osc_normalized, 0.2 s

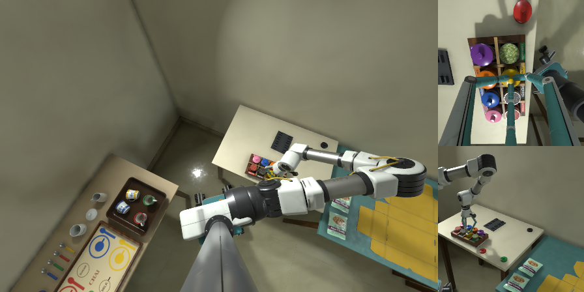R 152 -403 86, 0 0 -100, -35 94 0, 10, tips 0 -11 197, 10 5 197, -10 5 197. Base. Camera 30 -20 1142, 35 -9 -93, -25 -97 0

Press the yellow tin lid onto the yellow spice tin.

[-0.001, -0.001, 0.029, 0.000, 0.000, 0.000, 0.84, 0.000, -0.010, 0.004, 0.012, 0.007, 0.004, -0.010, 0.006, 0.004, 0.000, 0.000, 0.000]
